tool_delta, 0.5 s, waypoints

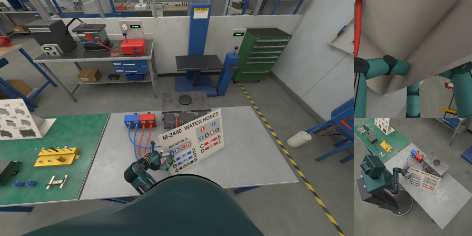R -27 680 248, 82 50 28, 53 -48 -70, 1, tips 0 -12 137, 6 3 135, -6 3 135. Base. Camera 800, 0 78 63, 100 0 0

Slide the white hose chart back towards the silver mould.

R492518505503501499510t500519484i479487478m520488477 B500500500
